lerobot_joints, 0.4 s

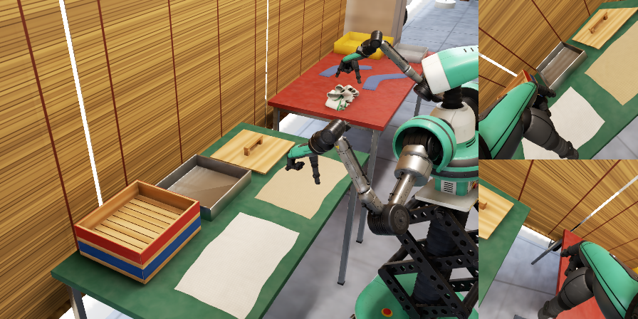R joints 84 38 -39 93 51 -102 32, 601 -222 301, 0 0 -100, 100 0 0, 71, tips 15 -12 123, 16 105 124, 6 44 79, -10 40 72, -22 39 67. L joints -12 58 78 112 81 -110 -9, 294 549 279, 0 0 -100, -100 0 0, 72, tips 15 12 123, 15 -105 124, 6 -44 74, -10 -40 66, -21 -39 60. Torso joints 211. Base. Camera -429 1618 1095, 59 -63 -51, -74 -68 -1
{"right_j1.pos": 84.1, "right_j2.pos": 38.5, "right_j3.pos": -38.6, "right_j4.pos": 92.7, "right_j5.pos": 51.5, "right_j6.pos": -101.6, "right_j7.pos": 31.9, "right_grip.pos": 74, "right_thumb_x.pos": 15.1, "right_thumb_y.pos": -12.2, "right_thumb_z.pos": 123.0, "right_index_x.pos": 15.6, "right_index_y.pos": 105.0, "right_index_z.pos": 124.0, "right_middle_x.pos": 5.9, "right_middle_y.pos": 43.5, "right_middle_z.pos": 79.3, "right_ring_x.pos": -10.3, "right_ring_y.pos": 40.0, "right_ring_z.pos": 71.8, "right_little_x.pos": -21.5, "right_little_y.pos": 38.5, "right_little_z.pos": 66.7, "left_j1.pos": -11.8, "left_j2.pos": 58.4, "left_j3.pos": 78.5, "left_j4.pos": 112.5, "left_j5.pos": 80.5, "left_j6.pos": -110.5, "left_j7.pos": -9.4, "left_grip.pos": 75, "left_thumb_x.pos": 15.1, "left_thumb_y.pos": 12.3, "left_thumb_z.pos": 123.0, "left_index_x.pos": 15.5, "left_index_y.pos": -105.5, "left_index_z.pos": 123.8, "left_middle_x.pos": 6.1, "left_middle_y.pos": -43.7, "left_middle_z.pos": 74.4, "left_ring_x.pos": -9.9, "left_ring_y.pos": -40.0, "left_ring_z.pos": 66.3, "left_little_x.pos": -21.2, "left_little_y.pos": -38.9, "left_little_z.pos": 59.8, "t1.pos": 210.9, "forward.pos": 0.0, "left.pos": 0.0, "turn_left.pos": 0.0}

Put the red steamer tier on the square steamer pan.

{"right_j1.pos": 84.0, "right_j2.pos": 38.1, "right_j3.pos": -39.1, "right_j4.pos": 92.9, "right_j5.pos": 51.3, "right_j6.pos": -100.7, "right_j7.pos": 30.4, "right_grip.pos": 62, "right_thumb_x.pos": 15.1, "right_thumb_y.pos": -2.3, "right_thumb_z.pos": 124.0, "right_index_x.pos": 15.5, "right_index_y.pos": 95.5, "right_index_z.pos": 124.8, "right_middle_x.pos": 6.0, "right_middle_y.pos": 43.5, "right_middle_z.pos": 74.3, "right_ring_x.pos": -10.4, "right_ring_y.pos": 39.8, "right_ring_z.pos": 66.2, "right_little_x.pos": -21.6, "right_little_y.pos": 39.5, "right_little_z.pos": 59.8, "left_j1.pos": -11.8, "left_j2.pos": 58.4, "left_j3.pos": 78.5, "left_j4.pos": 112.4, "left_j5.pos": 80.5, "left_j6.pos": -110.4, "left_j7.pos": -9.5, "left_grip.pos": 63, "left_thumb_x.pos": 15.1, "left_thumb_y.pos": 2.3, "left_thumb_z.pos": 124.0, "left_index_x.pos": 15.5, "left_index_y.pos": -95.5, "left_index_z.pos": 124.8, "left_middle_x.pos": 6.1, "left_middle_y.pos": -43.7, "left_middle_z.pos": 74.2, "left_ring_x.pos": -10.0, "left_ring_y.pos": -40.0, "left_ring_z.pos": 66.0, "left_little_x.pos": -21.0, "left_little_y.pos": -38.6, "left_little_z.pos": 60.2, "t1.pos": 210.9, "forward.pos": 0.0, "left.pos": 0.0, "turn_left.pos": 0.0}
